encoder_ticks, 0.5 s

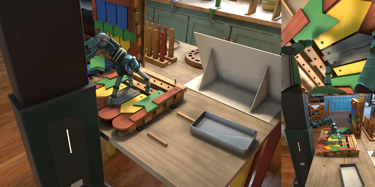R joints 100 -3 117 -37 -72 -135, -66 -350 75, -19 -19 -96, 80 54 -27, 146, tips 0 -56 151, 99 57 134, -63 37 153. Torso joints 731. Base. Camera -799 214 633, 66 -54 -53, -63 -78 1
3180,2017,3379,1627,1230,512,146,0,-56,151,99,57,134,-63,37,153,731,0,0,2048

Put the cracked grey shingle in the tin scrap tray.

3143,2008,3329,1553,1259,562,141,0,-56,151,96,55,137,-58,34,154,731,0,0,2048
